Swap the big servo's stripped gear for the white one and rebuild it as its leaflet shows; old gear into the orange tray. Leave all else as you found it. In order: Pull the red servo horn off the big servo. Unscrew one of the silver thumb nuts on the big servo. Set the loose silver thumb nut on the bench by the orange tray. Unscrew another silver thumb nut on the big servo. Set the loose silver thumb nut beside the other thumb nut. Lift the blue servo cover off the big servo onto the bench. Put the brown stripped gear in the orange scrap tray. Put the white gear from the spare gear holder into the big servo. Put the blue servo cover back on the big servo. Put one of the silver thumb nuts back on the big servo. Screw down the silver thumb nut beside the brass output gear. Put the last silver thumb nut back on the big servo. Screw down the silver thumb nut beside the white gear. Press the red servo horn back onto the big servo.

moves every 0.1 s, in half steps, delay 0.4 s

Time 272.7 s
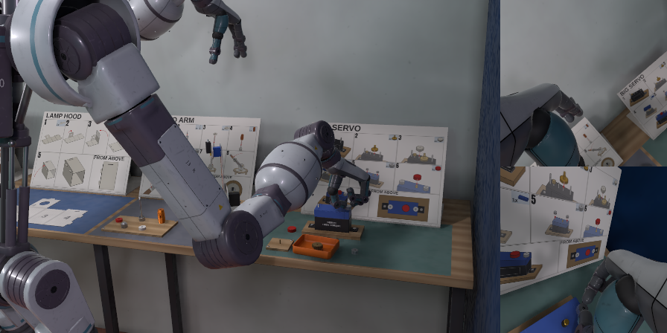C518 R563656624498600502599501512002t523540633i527572634m509554587e479630523 L480549659500600500448500414119t521514652i530370654m506370654e374550676

R498502504494532500500
hold
Rt502504498m500500499
hold
R500500500t500501500i500499500
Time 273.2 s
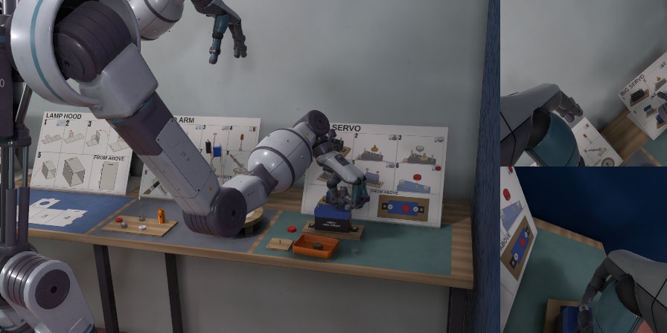C518 R562656624500600502569501428002t523541633i527572635m509554587e472626554 L480549659500600500448500414119t521514652i530370654m506370654e374550676

R500496500500496500500t499500500i500501500m500500501
R502496500500460500500t500499500m500500501
R504498500502416500500t500498500i500501500e517528398
R506502496502390500500t500498500i500501500
R506498496504384500500t500496500i499505500m500500502
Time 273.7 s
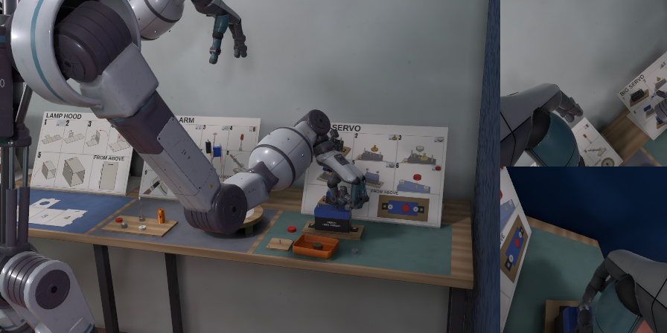C518 R561656624500600500567500426002t524541633i527573635m509554586e473625555 L480549659500600500448500414119t521514652i530370654m506370654e374550676

R504500498504384502500t500498500m500500504e548502359
R504502502504384502500m500500504
R504502504504384502500m500500503
R504498502506386504500m500500502
R504496502506392504500
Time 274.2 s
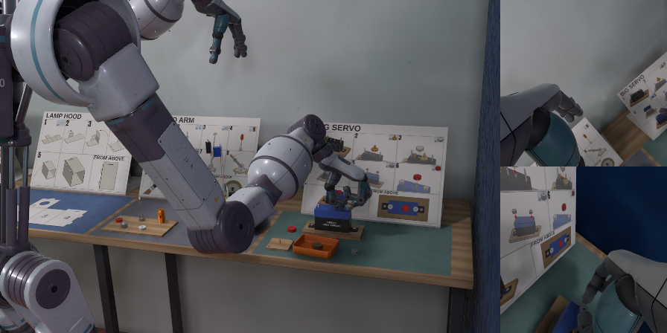C518 R562656624500600498599500486006t524539633i527576635m509554587e478630532 L480549659500600500448500414119t521514652i530370654m506370654e374550676

R504498502506398504500
R502500502506402504500
R502498502504406506500
R500498504504408506500
R500496506504404506500e572426533
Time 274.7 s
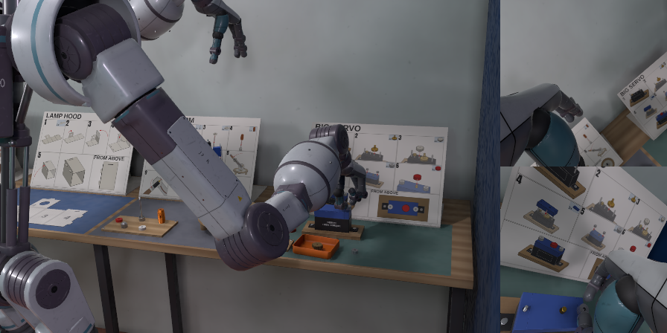C518 R563656625501600497565501576009t524537633i526579635m509554592e496620504 L480549659500600500448500414119t521514652i530370654m506370654e374550676

R500498504502400504500e571422553
R506496502502400504500
R498500504502398504500
R496502504500392504500
R496500504498388502500
